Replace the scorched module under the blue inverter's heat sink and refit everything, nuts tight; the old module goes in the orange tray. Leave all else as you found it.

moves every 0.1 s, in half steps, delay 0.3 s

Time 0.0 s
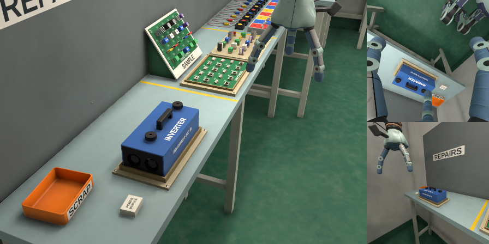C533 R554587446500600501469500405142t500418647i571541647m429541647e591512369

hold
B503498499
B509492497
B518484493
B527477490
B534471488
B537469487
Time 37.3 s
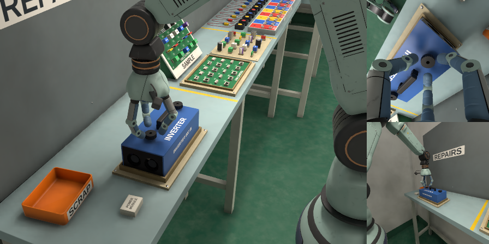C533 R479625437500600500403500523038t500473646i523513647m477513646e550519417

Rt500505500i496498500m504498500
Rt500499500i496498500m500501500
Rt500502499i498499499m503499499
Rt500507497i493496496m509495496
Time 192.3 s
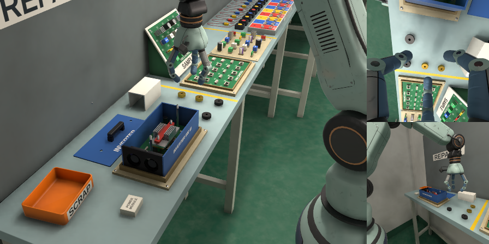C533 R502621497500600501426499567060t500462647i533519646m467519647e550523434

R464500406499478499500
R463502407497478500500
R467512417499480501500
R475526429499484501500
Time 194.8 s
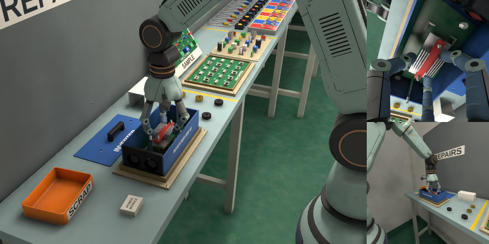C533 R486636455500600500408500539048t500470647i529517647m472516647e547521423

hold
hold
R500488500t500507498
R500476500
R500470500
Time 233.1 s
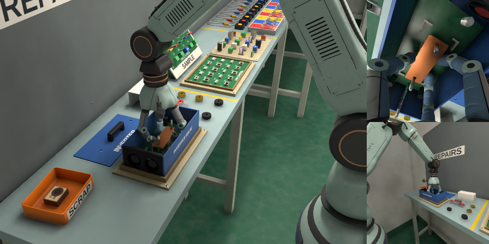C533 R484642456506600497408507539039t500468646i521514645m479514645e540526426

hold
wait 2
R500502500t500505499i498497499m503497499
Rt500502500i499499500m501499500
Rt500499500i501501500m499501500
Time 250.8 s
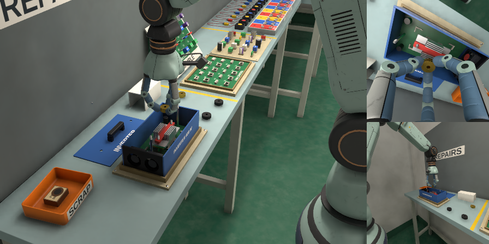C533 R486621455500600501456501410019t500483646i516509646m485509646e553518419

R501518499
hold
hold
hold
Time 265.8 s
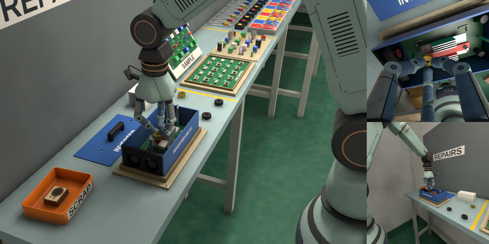C533 R482630446500600500590500543009t500488646i510506646m489506646e549519419

R500502500500382500500t500500501
R500500500499382499500
R500500500499382499500
R500500500499382501500
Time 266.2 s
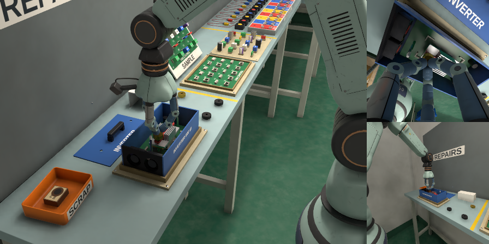C533 R482630446500600500524500597004t500490646i508505646m491505646e549519419

R500500500499380501500
R500500500500382500500
R500502500500382500500
R500500500499380499500
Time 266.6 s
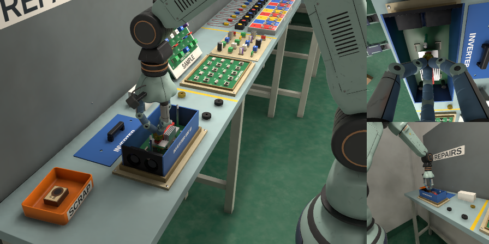C533 R482630446500600500440500580004t500490647i509505647m491505647e549519419

R500500500499382499500
R500500500500382500500
R500500500499382501500
R500500500500382500500
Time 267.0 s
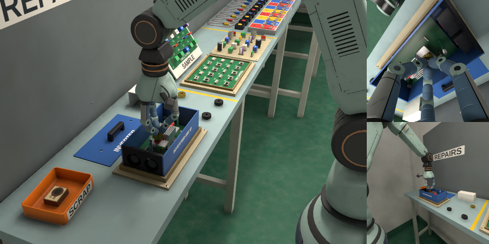C533 R482630446500600500400500503004t500490647i509505647m491505647e549519419

R499500501500382500500
R500500500500384500500
R500500500500382500500
R500500500500380500500
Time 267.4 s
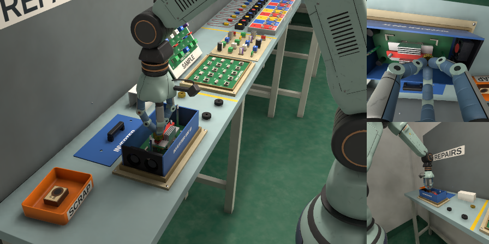C533 R482630446500600500435500424004t500490647i509505647m491505647e549519419

R500500500499382499500
R500502500499386499500
R500508500499404501500
R500514500499428501500
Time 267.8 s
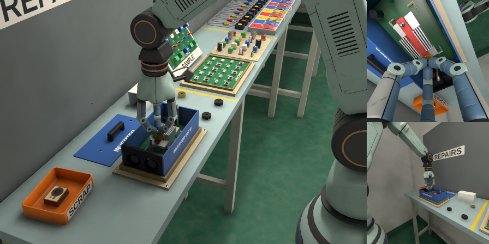C533 R482630446500600500518500402004t500490647i509505647m491505647e549519419

R500518500500486500500
R500520500500546500500t500499500
R501520499500588500500
R501520499500610497500t500498501i501501501
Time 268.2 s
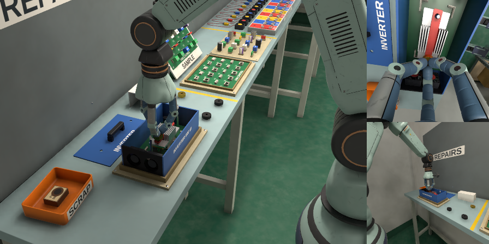C533 R482631446500600500578500437003t500491647i508505647m491505647e549520419

R501520499500618497500t500498501i502501501
R501520499499622499500i502502501
R501518499499622499500t500497502
R501518499500622497500i502503502m498500502
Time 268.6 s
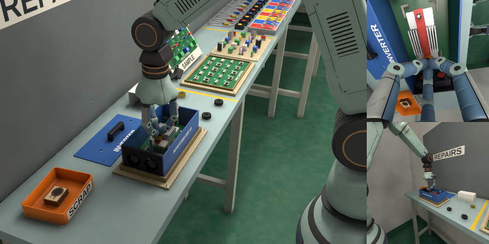C533 R482631446499600500535501406002t500491646i508504646m492505646e548520419

R501518499500620497500
R501518499499620499500t500496502m497501502
R501520499499622499500i502503502
R501520499500622500500t500496502m496501502
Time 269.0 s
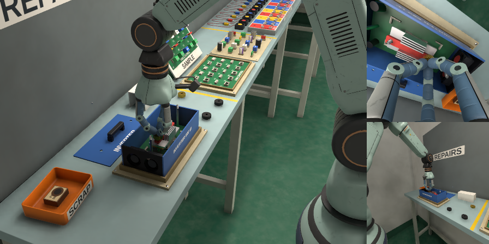C533 R482631446500600501449500414002t500491646i508504646m493505646e548520419

R501520499500620500500t500496503i503504503
R501518499499620499500m496501503
R499520499499620499500m495501503
R499520499500622500500t500495503m495501503
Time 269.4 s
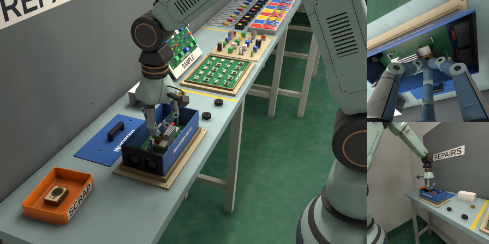C533 R482631446499600501401500485002t500491646i508504646m493504646e549520419

R499520499500622500500i504505503
R499520499500620500500t500495503
R500520500500622500500t500494503m494502503
R500520500500620500500
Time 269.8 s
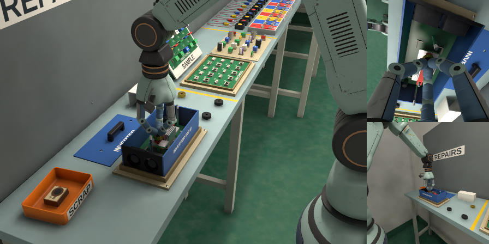C533 R482631446500600500426499567001t500491646i508504646m493504646e549520419

R500520500500620497500i505505503
R499520501500620497500t500493503
R500520500501622499500m493502503
R500520500501622499500m493503503
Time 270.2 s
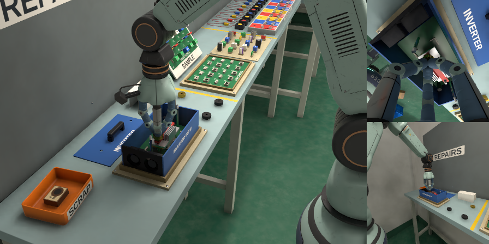C533 R482631446499600500506500600002t500491646i508504646m493504646e549520419

R500520500501620499500t500493503i506505503
R500520500501618499500t500492503
R501520501500602500500
R501520501500580500500
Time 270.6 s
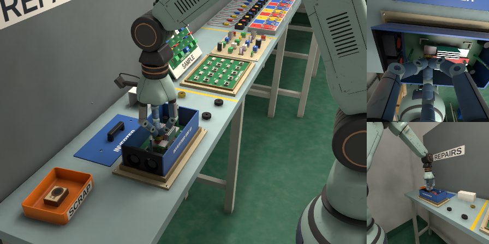C533 R482631446500600500581500559002t500491646i508505646m492504646e548520419

R500520500500548497500m493503503
Rt500492503i507505503
Ri507505504m492504504
Rt500491504i507505504
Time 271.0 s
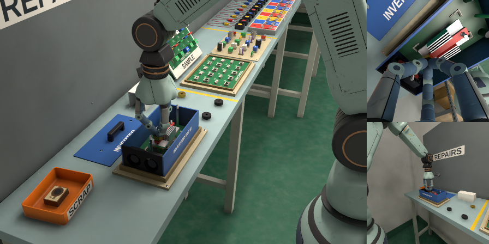C533 R482631446499600500599501490002t500491646i508505646m492504646e549520419

R501516501t500487504i511507504m488506504
R501506501t500486504i512508504m487507504
R500494500500496500500t500486504i512508504
R500492500500472500500t500500499i510506503m490506503
R501494499500442500500t500511498i494496499m506497499
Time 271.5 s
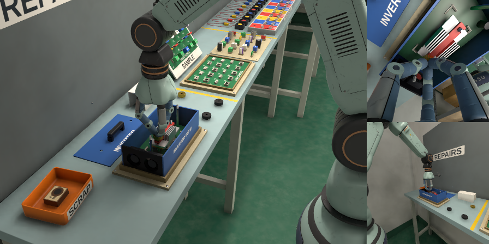C533 R482631446500600500598500483004t500490646i508505646m491504646e548520419

R500498500500414500500t500511496i489493495m511494495
R500500500500392500500t500508498i490493497m510495497
R500500500499384499500t500505498i492495496m508496496
R500500500499382499500t500507497i491494495m509495495
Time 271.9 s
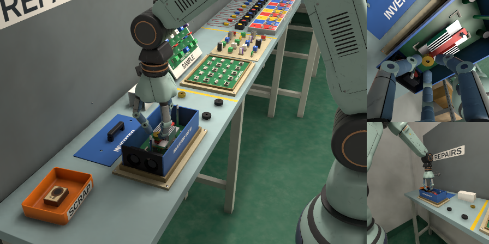C533 R482630446500600500600500505026t500482648i519512650m480511650e549519419

R500500500499382501500t500501499i498499499m502499499
R500500500499382501500t500503499i495497498m505497498
R500500500500384500500t500499501i501500501m499501501
R500500500500382500500t500503499i497498498m503499498
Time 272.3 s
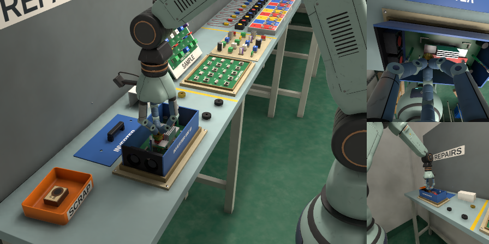C533 R482630446501600500563500577001t500491645i507504645m492504645e549520419

R500500500499382499500t500498501i502501501m498502501
R500500500499382499500t500499501m499501502
R500500500499382501500m499501502
R500500500499380501500
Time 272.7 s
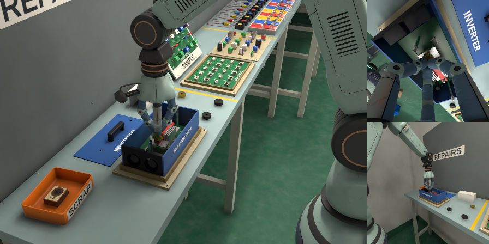C533 R482630446500600500480500598001t500491646i507504645m492504645e549519419

R500500500500382500500
R500502500500382500500
R500500500499382499500
R500500500499382499500
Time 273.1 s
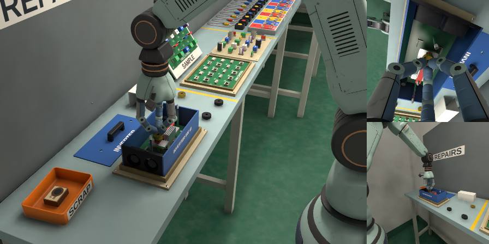C533 R482630446500600500411500546004t500490647i508505646m491505647e549519419

R500500500500382500500
R500500500499382501500
R500500500499382501500
R499500501500384500500
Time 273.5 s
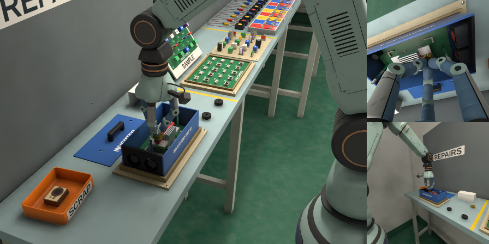C533 R482630446500600500409500460004t500490647i508505646m491505647e549519419

R500500500500382500500
R500500500500382500500
R500500500500382500500
R500502500500386500500
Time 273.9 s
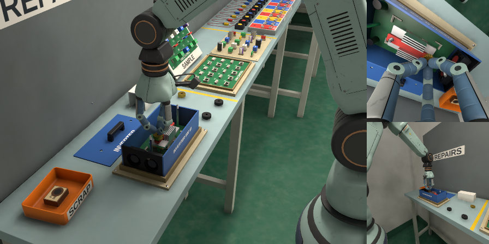C533 R482630446500600500473500404004t500490647i508505646m491505647e549519419

R500508500499400501500
R500514500499428501500
R500518500500488500500
R501520499501546499500
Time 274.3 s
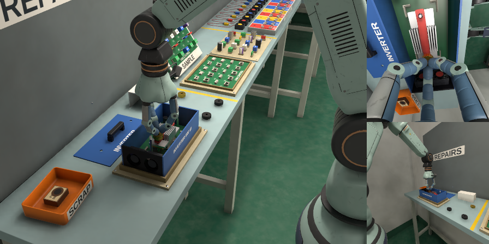C533 R482630446500600500557500418004t500490647i508505646m491505647e549519419

R503520500500586497500
R503520500499610499500t500498501i501501501m498500501
R503520500499618499500
R501520499500620497500
